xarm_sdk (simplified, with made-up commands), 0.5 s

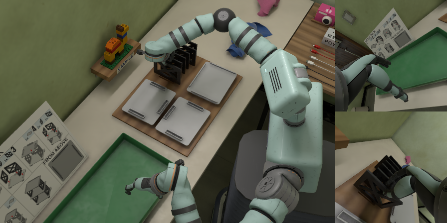R 556 -378 136, -2 -8 -100, -34 -94 8, 13, tips 13 26 105, 18 52 105, 3 52 105. L 483 285 245, 0 0 -100, -100 0 0, 81, tips 13 10 103, 18 -89 104, 3 -90 105. Base. Camera 308 810 1478, 11 -57 -82, -98 -21 1
right.set_servo_cartesian([555.6, -377.8, 135.9, 175.3, -0.3, -20.1])
right.set_gripper_position(142)
right.move_thumb(12.7, 26.1, 104.5)
right.move_index(17.7, 52.2, 104.9)
right.move_middle(3.5, 52.1, 105.1)
left.set_servo_cartesian([482.7, 284.9, 244.7, 179.8, 0.0, -90.0])
left.set_gripper_position(850)
left.move_thumb(12.7, 10.3, 103.3)
left.move_index(17.8, -89.0, 104.3)
left.move_middle(3.5, -89.5, 105.2)
base.move(0.0, 0.0, 0.0)

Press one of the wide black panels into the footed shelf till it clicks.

right.set_servo_cartesian([554.7, -379.9, 120.4, 175.2, -0.3, -20.1])
right.set_gripper_position(139)
right.move_thumb(12.2, 26.4, 103.7)
right.move_index(17.7, 52.3, 104.9)
right.move_middle(3.5, 52.2, 105.1)
left.set_servo_cartesian([482.8, 284.7, 244.6, 179.8, 0.0, -90.0])
base.move(-0.1, 0.2, 0.0)
